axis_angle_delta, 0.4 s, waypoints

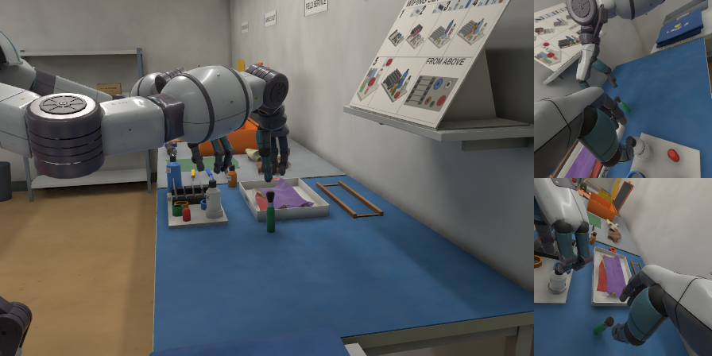R 873 -28 164, 0 1 -100, 39 92 1, 49, tips 21 23 153, 30 93 155, 6 93 154. L 710 78 159, 6 -1 -100, -79 62 -5, 44, tips 21 -26 153, 30 -90 154, 6 -90 154. Base. Camera 765 -1241 455, 7 97 -25, 100 -8 -2

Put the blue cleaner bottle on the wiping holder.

right position: 0.0 0.0 0.0; gripper: 4.9; thumb: 0.0 0.0 0.0; index: 0.0 0.0 0.0; middle: 0.0 0.0 0.0
left position: -5.6 13.3 1.0; rotation: 0.30 0.72 -0.62 0.8; gripper: 4.4; thumb: 0.0 0.0 0.0; index: 0.0 0.0 0.0; middle: 0.0 0.1 0.0
base: 0.0 0.0 0.0
